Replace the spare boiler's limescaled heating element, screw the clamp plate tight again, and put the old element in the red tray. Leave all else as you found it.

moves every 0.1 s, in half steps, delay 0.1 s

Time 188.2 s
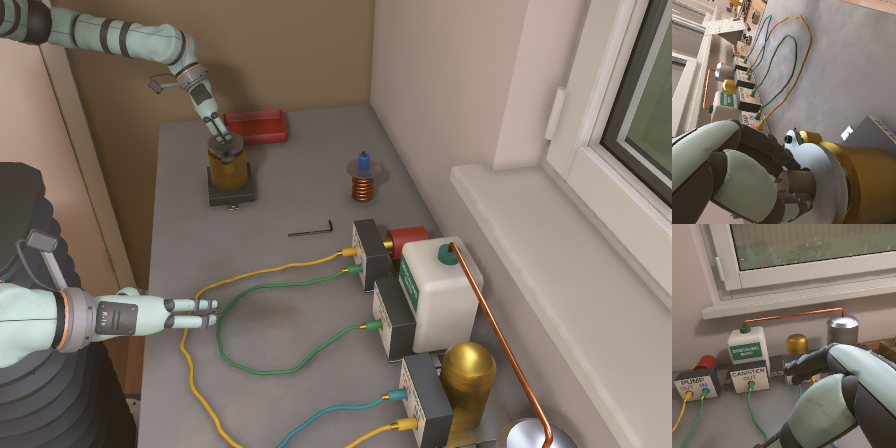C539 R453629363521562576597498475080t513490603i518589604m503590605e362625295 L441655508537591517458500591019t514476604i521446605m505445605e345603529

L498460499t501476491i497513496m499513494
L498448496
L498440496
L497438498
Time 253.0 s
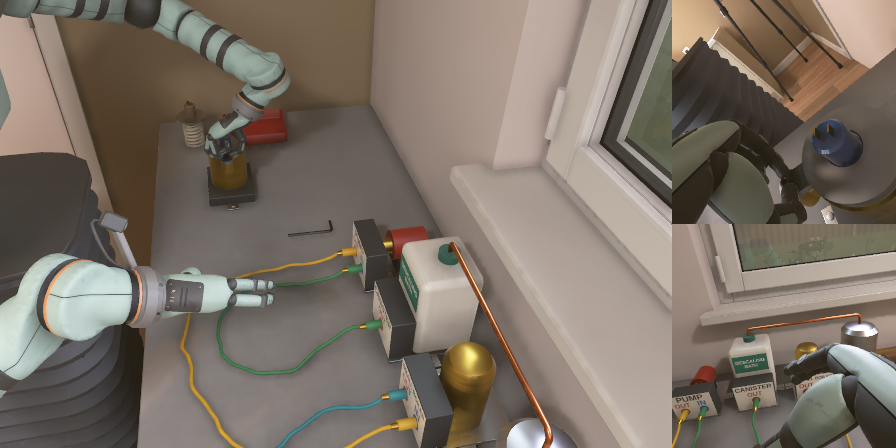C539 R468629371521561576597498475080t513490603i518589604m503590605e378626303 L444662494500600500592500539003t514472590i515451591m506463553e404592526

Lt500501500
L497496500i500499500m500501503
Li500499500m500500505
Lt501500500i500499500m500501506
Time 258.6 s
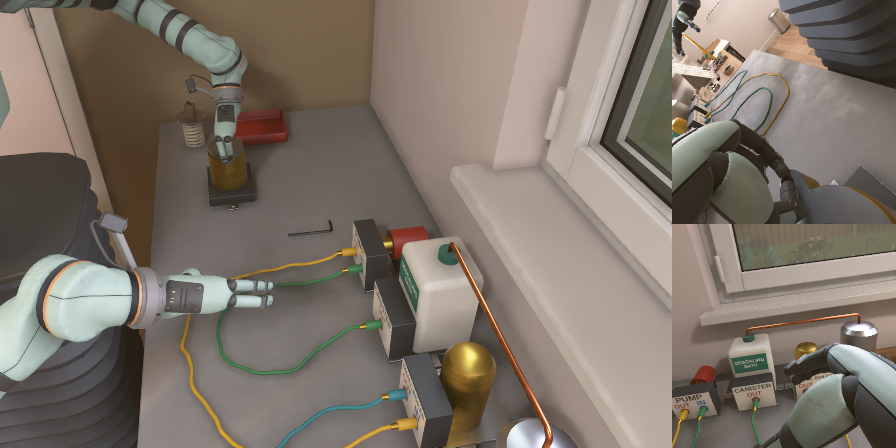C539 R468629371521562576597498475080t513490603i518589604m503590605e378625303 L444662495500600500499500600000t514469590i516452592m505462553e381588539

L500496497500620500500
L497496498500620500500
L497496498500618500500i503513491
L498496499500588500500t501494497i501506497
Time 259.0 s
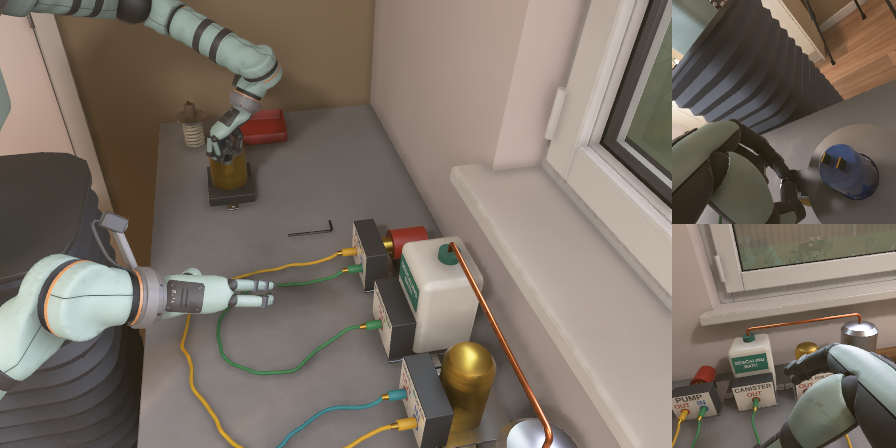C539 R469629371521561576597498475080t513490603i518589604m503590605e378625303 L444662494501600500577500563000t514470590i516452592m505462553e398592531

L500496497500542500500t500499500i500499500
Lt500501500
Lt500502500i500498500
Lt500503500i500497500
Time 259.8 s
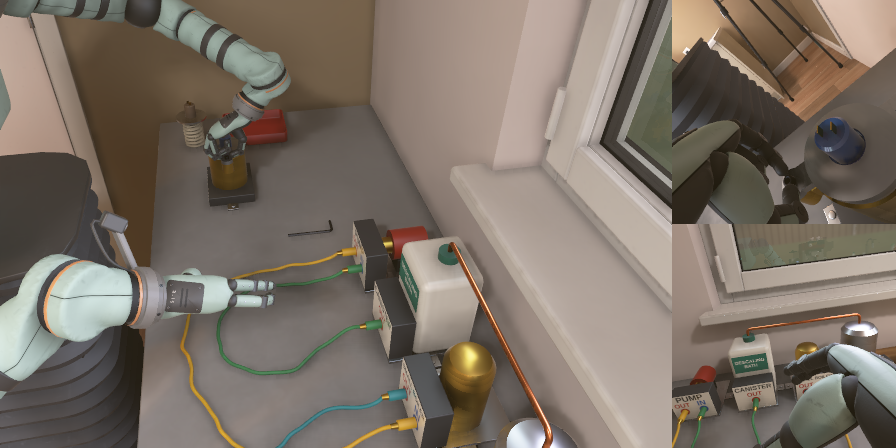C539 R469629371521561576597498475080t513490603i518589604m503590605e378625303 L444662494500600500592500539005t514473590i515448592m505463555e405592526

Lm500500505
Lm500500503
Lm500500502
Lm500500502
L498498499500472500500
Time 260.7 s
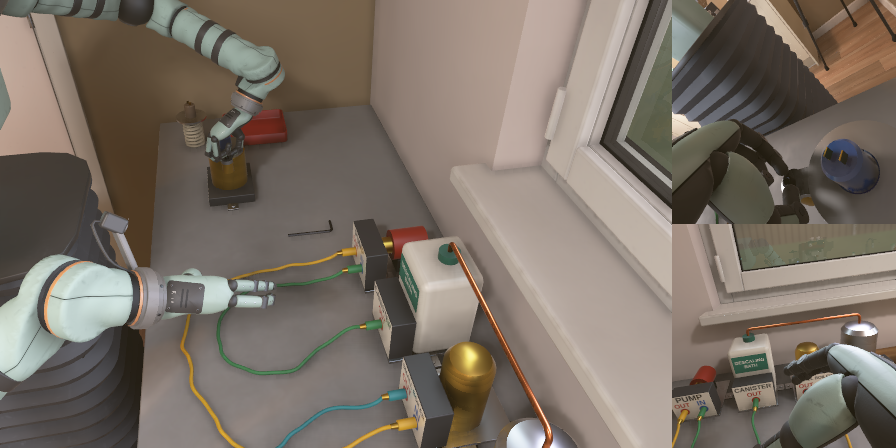C539 R469629371521561576597498475080t513490603i518589604m503590605e378625303 L444662494500600500566500575005t514473590i515448592m505464562e398592531

L500498503498392499500
L499496502498392499500
L499496502500394497500i499500500
L499498502500400497500e447466525
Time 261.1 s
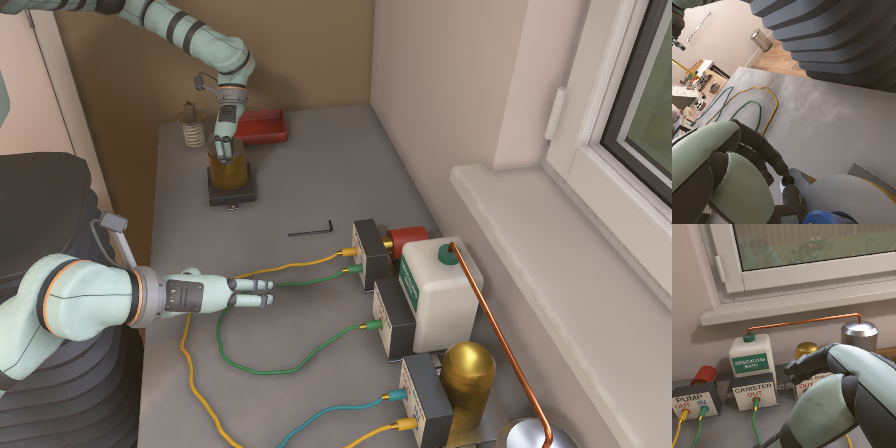C539 R468629371521561576597498475080t513490603i518589604m503590605e378625303 L444662495499600501492499600005t514473590i515448592m505464562e382589539

L497498500500408497500
L496498499498414499500e469478512
L495498496498418499500i500499500e454522501
L496496495498420499500e440564491
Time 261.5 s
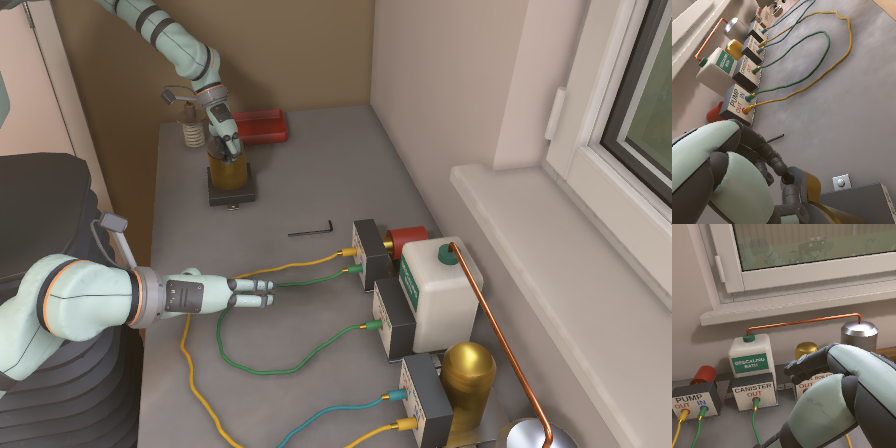C539 R468629371521561576597498475080t513490603i518589604m503590605e378626303 L444662495499600501429499570005t514473590i515448591m505464562e373583543

L497498498501412498500
L499498502501400498500
L499496504501394498500
L499496502503392500500
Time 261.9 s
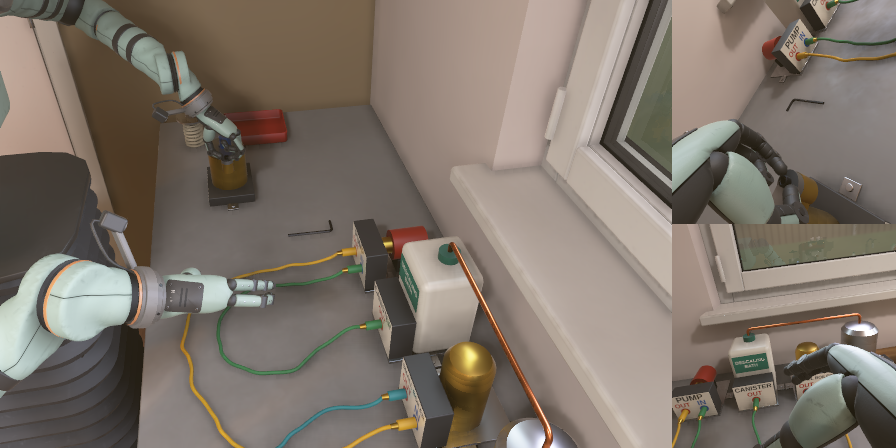C539 R468629371521561576597498475080t513490603i518589604m503590605e378625303 L443662495499600499401499511005t514473590i515448591m505464562e362599539

L497498500503392500500
L498498499503392500500
L497498498504392501500
L497498498504394501500
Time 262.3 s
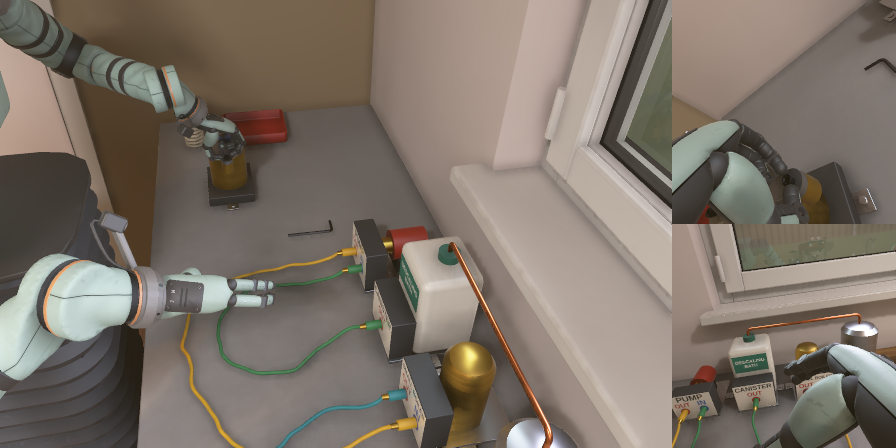C539 R468629371521562576597498475080t513490603i518589604m503590605e378625303 L443662495500600498423499436005t514473590i515447591m505464563e363622522

L495498496503418502500t500495500i500505500
L495498496503460502500
L497500498
Lt500497500i500499500
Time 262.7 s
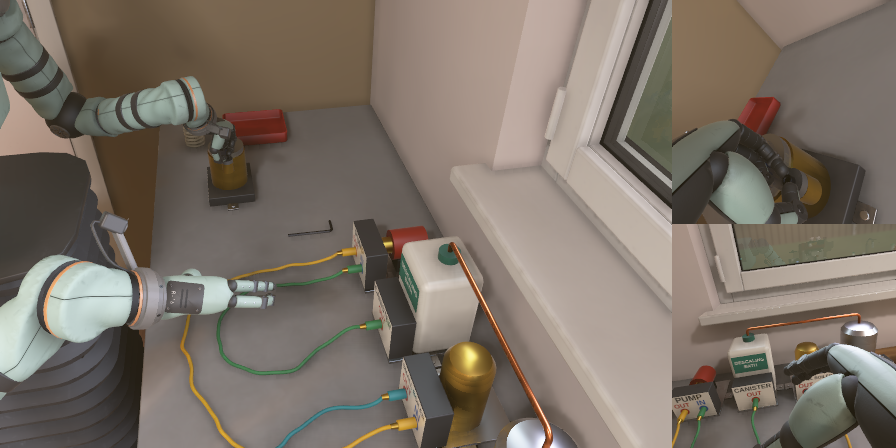C539 R469629371521561576597498475080t513490603i518589604m503590605e378625303 L443662495501600499471499404001t514470591i515450592m505464562e367638496

Lt501499498i501503498
Lt501493495i502510495m500500498
Lt502488492i503515492m500500497
Lt502486492i503515491
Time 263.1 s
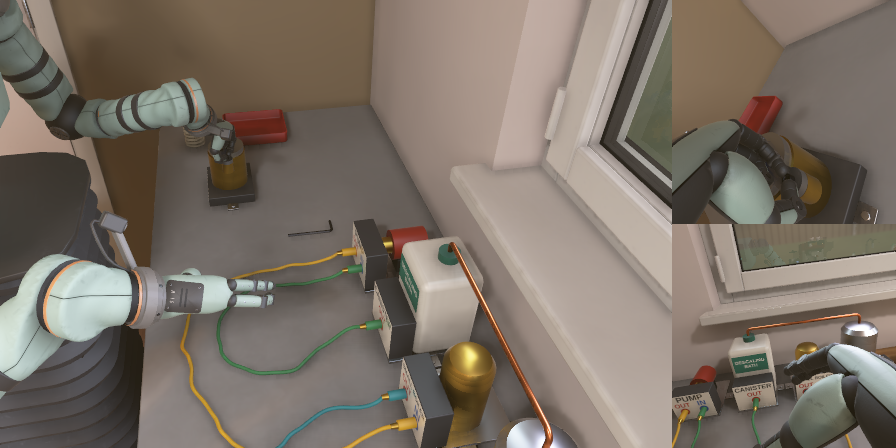C539 R468629371521561576597498475080t513490603i518589604m503590605e378625303 L443662495500600500471500404000t515469590i516451591m505464562e368638496

Lt502485491i503516490m500500497
hold
Lm500500497
L498498499
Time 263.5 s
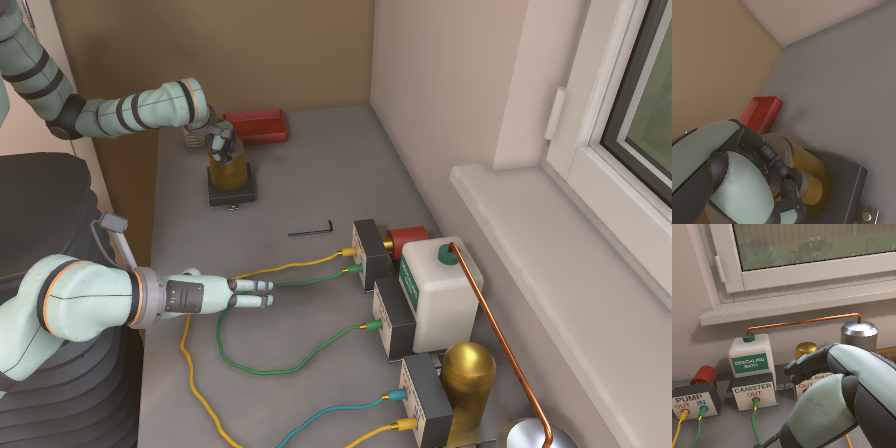C539 R468629371521561576597498475080t513490603i518589604m503590605e378625303 L443662495500600500471500404000t515469590i516451591m505464558e368638496

hold
L500498500500526500500m500500497
L500498500500574500500
L500498500499608502500
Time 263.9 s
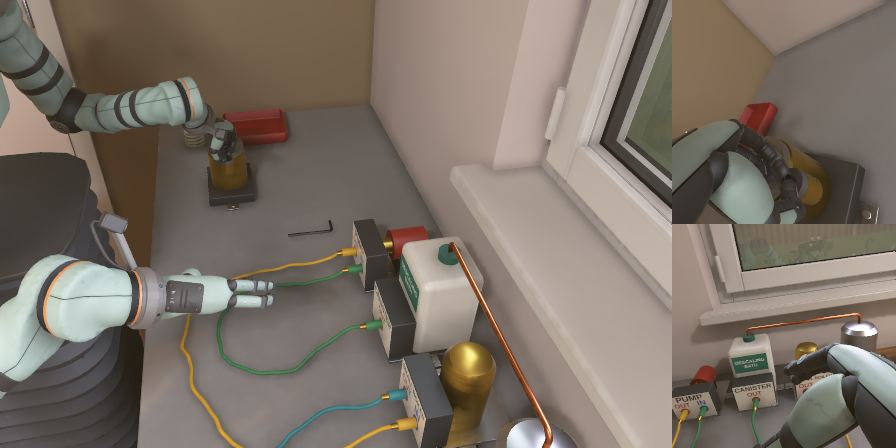C539 R468629371521561576597498475080t513490603i518589604m503590605e378625303 L443662495500600500457500410000t514469590i516451592m505464555e367637500

L499498502499618502500e479366658
L500498500499618502500m500499499
L500498500499620502500
L498500499499618502500
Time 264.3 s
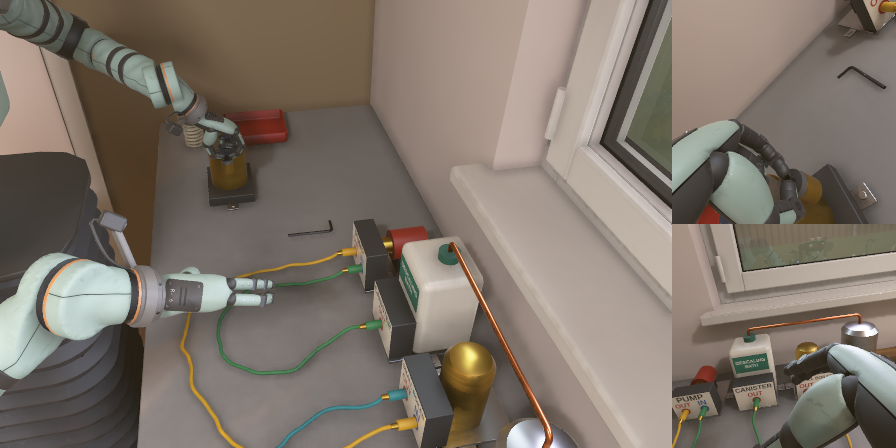C539 R468629371521561576597498475080t513490603i518589604m503590605e378625303 L444662495499600500403499476000t514469590i516451592m505463553e362612531

L498500496499616502500
L498498496497608500500e556392531
L497498500498592499500
L500498503501582498500e546464501
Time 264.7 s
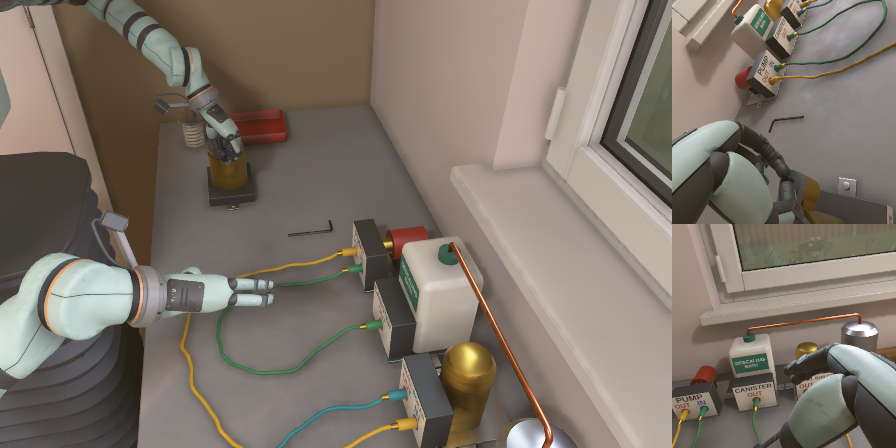C539 R469629371521562576597498475080t513490603i518589604m503590605e378625303 L444662495499600500417499556000t513469590i516451592m505463553e368587542

L500498503502588501500
L500498500500604500500
L500498497497616500500
L500496497497620500500
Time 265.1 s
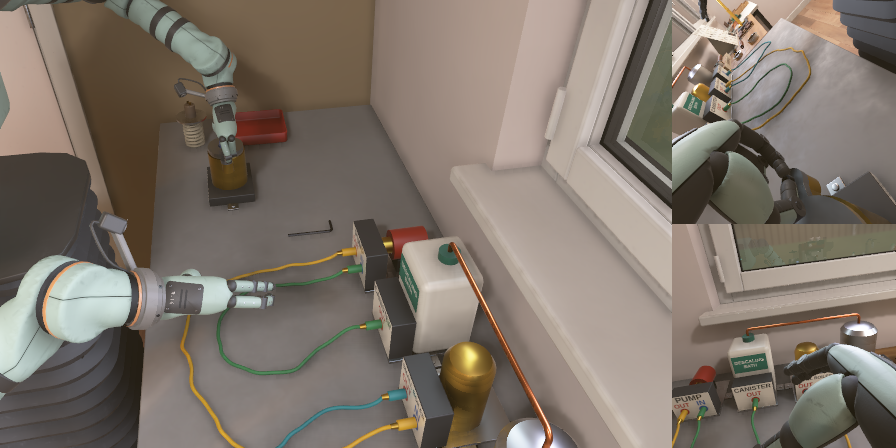C539 R468629371521561576597498475080t513490603i518589604m503590605e378625303 L444662495500600501474499597000t514469590i516451592m505463553e378585541

L498496496498620499500
L498496496500618500500
L497496498502618501500
L495496496503620500500
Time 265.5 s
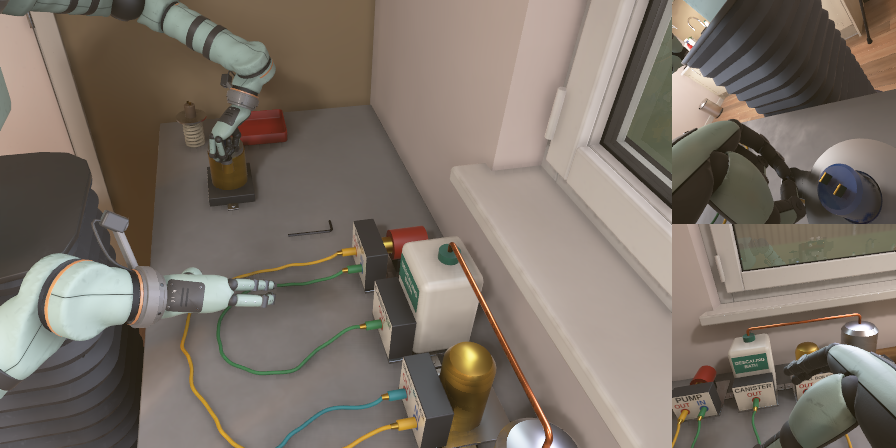C539 R469629371521562576597498475080t513490603i518589604m503590605e378625303 L444662495500600500559500580000t514469590i516452592m505463553e394591533

L497496498501592498500t501492496i501509495
L498496499500544500500t500499500i500499500
L498496499502512501500t500501500
Lt499502500i500498500
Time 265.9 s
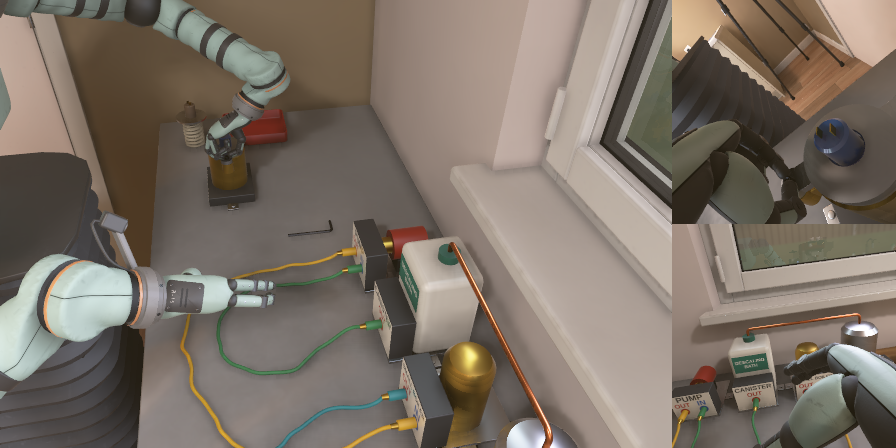C539 R468629371521561576597498475080t513490603i518589604m503590605e378625303 L444662494500600500592500539000t515470591i515451592m505463553e404592526

Lt500502500i500497500
Lt500503500i500497500
hold
L497498500t500501500m500501503
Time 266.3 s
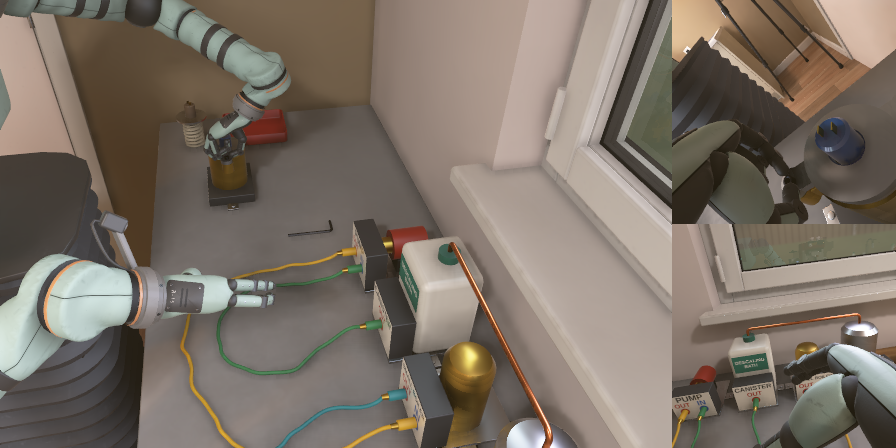C539 R469629371521561576597498475080t513490603i518589604m503590605e378625303 L444662494500600500592500539005t515472591i516448592m505463553e405592526

Lm500501506
Li499500500m500501506
Lm500500505
Lm500500504
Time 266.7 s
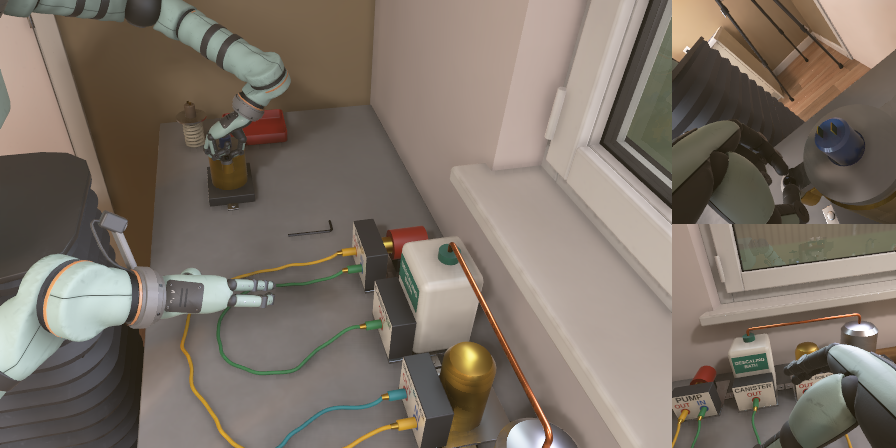C539 R468629371521561576597498475080t513490603i518589604m503590605e378625303 L444662494500600500592500539005t515473591i515448592m505464558e405592526

Li500500499m500500502
L498484499t500501500i500499499
L497460500500498500500m500499501
L498446503500488500500
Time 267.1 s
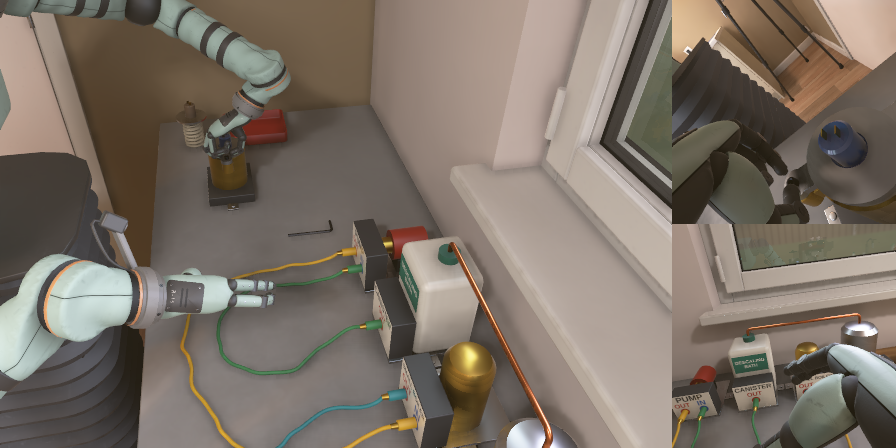C539 R469629371521561576597498475080t513490603i518589604m503590605e378625303 L444660494500600500592500539005t515473591i515447591m505464561e405591526

L497444508500470500500t500501500
L495456514500448500500
L493476522498426499500e450478538
L493492527498412499500e439484539
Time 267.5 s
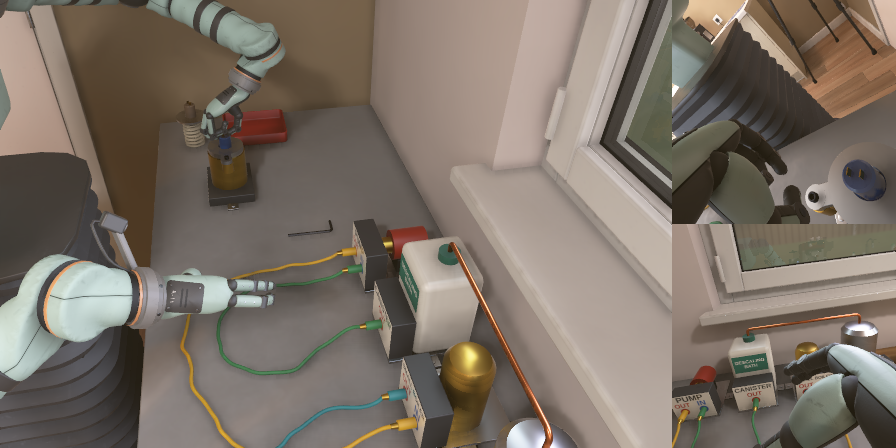C539 R469629371521561576597498475080t513490603i518589604m503590605e378625303 L443650496500600501576499565007t515474591i515446591m505463562e400584532

L493498527500408500500
L493498527500408500500
L493498527498408499500
L492498524498408499500
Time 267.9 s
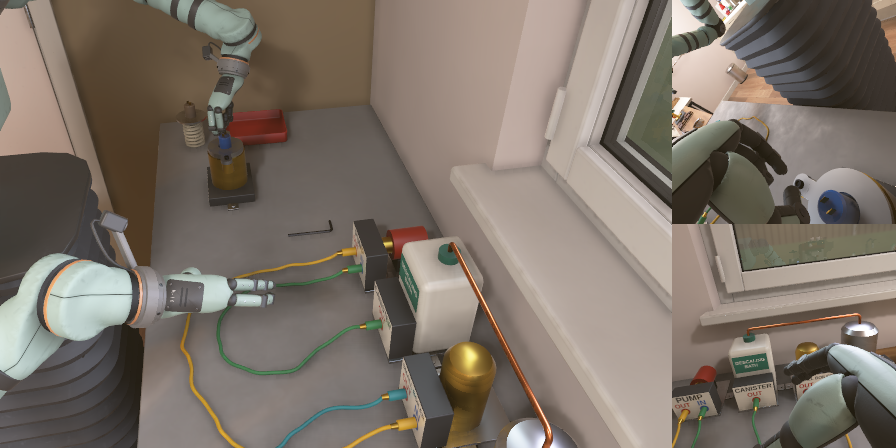C539 R468629371521561576597498475080t513490603i518589604m503590605e378626303 L442650503500600501517499598007t515474591i515446591m505463562e386580540

L492498524500408500500
L493498527501408498500e439460515
L493498527501408498500e447452511
L492498524500414497500e460450508
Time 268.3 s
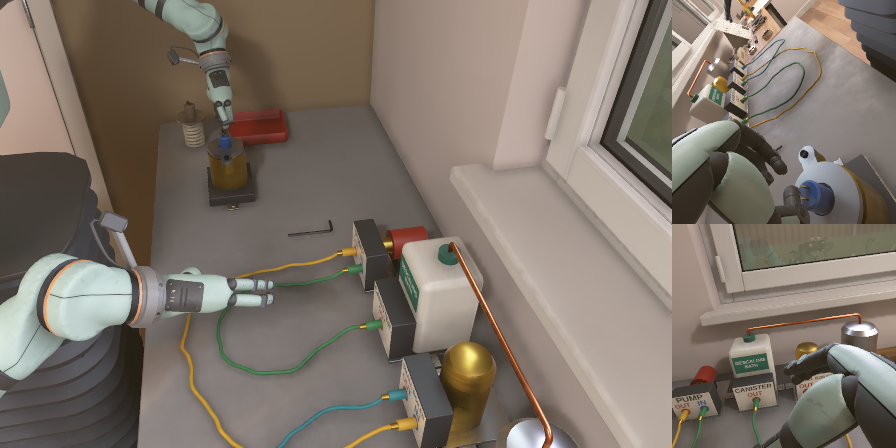C539 R468628371521561576597498475080t513490603i518589604m503590605e378625303 L441650508499600501449499586007t515474591i515446591m505463562e370574545

L493498520500424497500e475458504
L495496516500430500500e479470502
L495496514498434499500e473498500
L494498515498434499500e467520501
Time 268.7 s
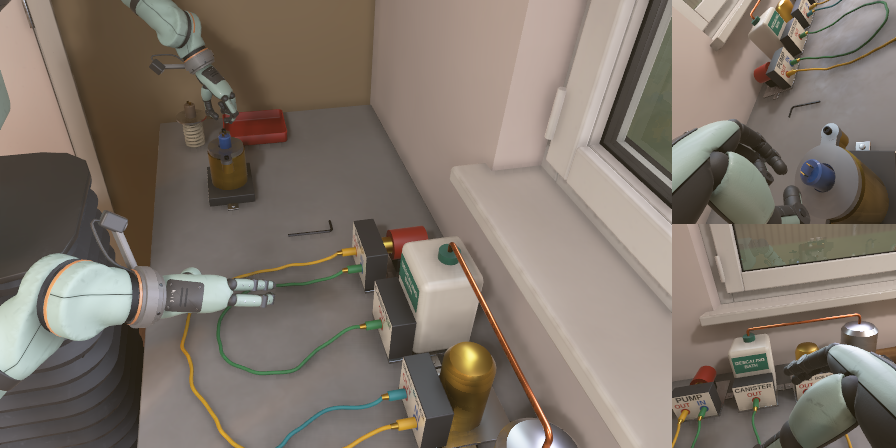C539 R469629371521561576597498475080t513490603i518589604m503590605e378626303 L440650513499600501411499545007t515474591i515446591m505463562e364565546

L494498518500430500500e464532501
L495496524501420498500e474538498
L495496526501412498500e487538498
L497502525501412498500
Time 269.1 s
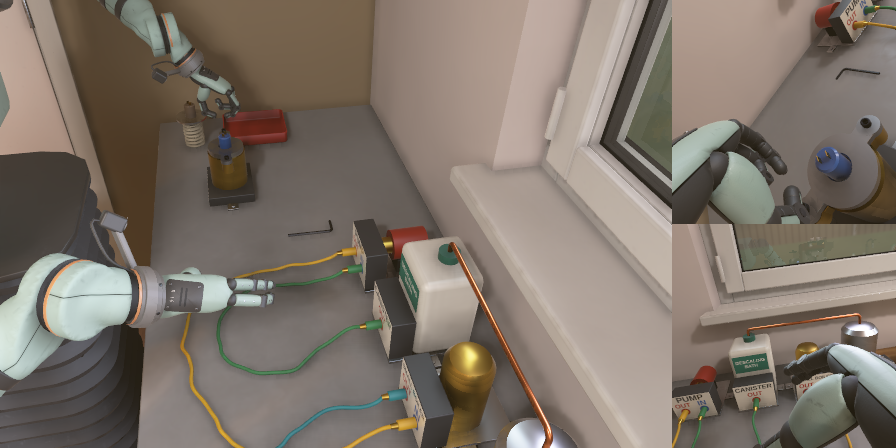C539 R468629371521561576597498475080t513490603i518589604m503590605e378625303 L438650517499600499400499499007t515474591i515446591m505463562e357570546

L497512520503422500500
L498532513503452500500
L496550505503480500500
L496546502
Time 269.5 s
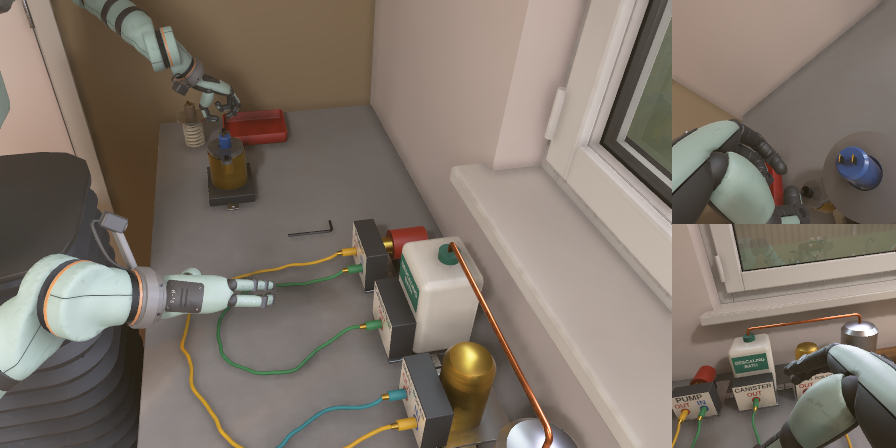C539 R468629371521561576597498475080t513490603i518589604m503590605e378625303 L438654521500600499414500448007t515474591i515446591m505463562e358581544

L498528499
L498512499
hold
hold
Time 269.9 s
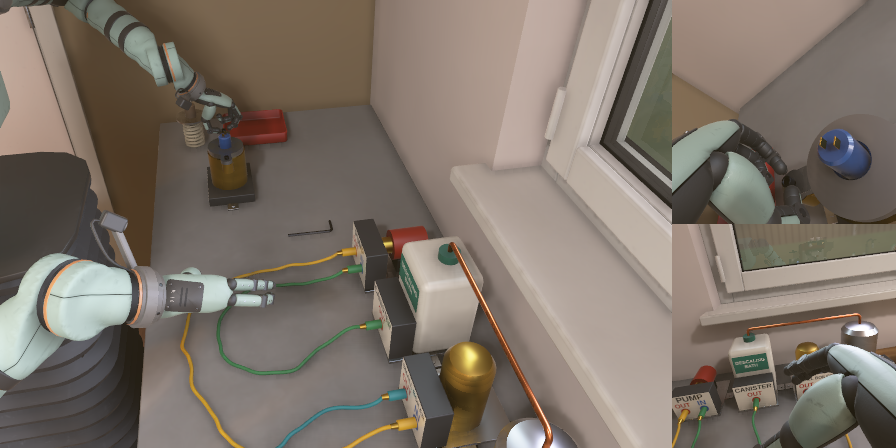C539 R468629371521561576597498475080t513490603i518589604m503590605e378625303 L438661521500600500416500446007t515474591i515446591m505463562e358588543

hold
Le495510496
L500498497e480534490
Le467556481
L498496499500500500500e464568471
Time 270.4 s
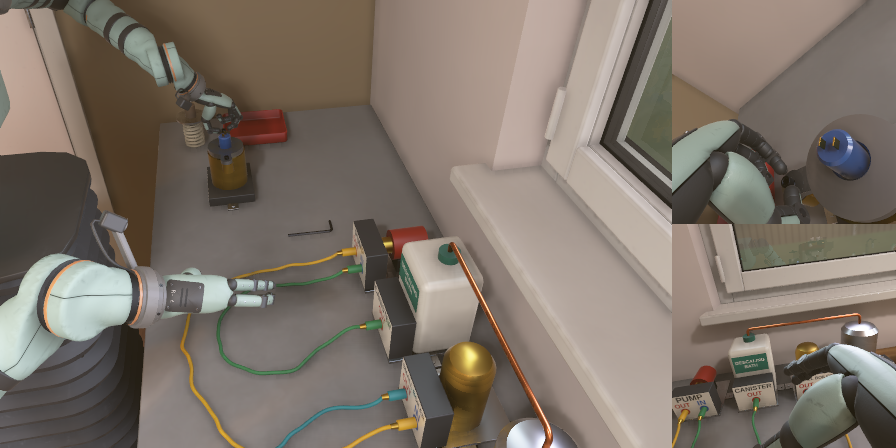C539 R468629371521561576597498475080t513490603i518589604m503590605e378625303 L438661521500600500416500446007t515474591i515446591m505463562e356591542

Le462572464
Le465576457
Le471578449
Le481554461
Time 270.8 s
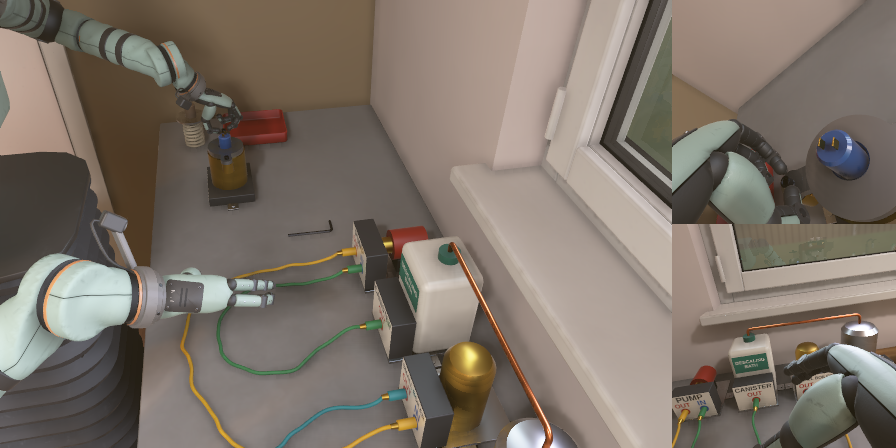C539 R468629371521561576597498475080t513490603i518589604m503590605e378625303 L438661521500600500416499446007t515474591i515446591m505463562e349606534

hold
hold
hold
L497498500
Lt500497500i500502500
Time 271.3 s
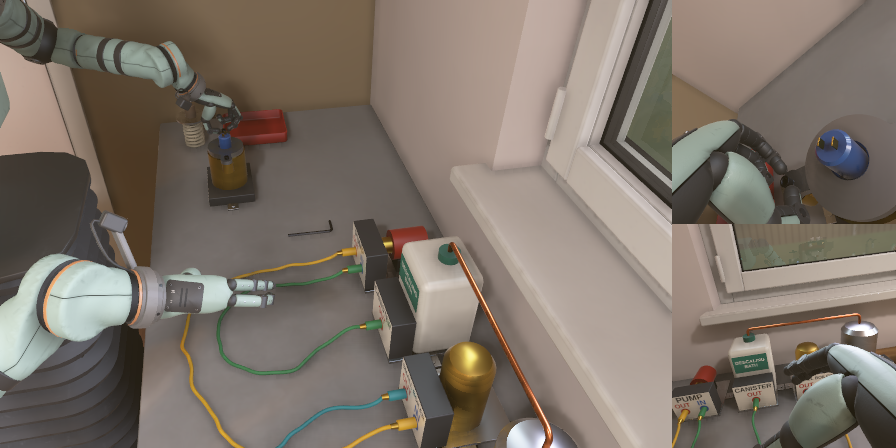C539 R468629371521561576597498475080t513490603i518589604m503590605e378625303 L438661521500600500416500446007t515474591i515446591m505463562e346613530

L497496500t500495500i500505500
hold
Li501505500
Lt500498500i500499500
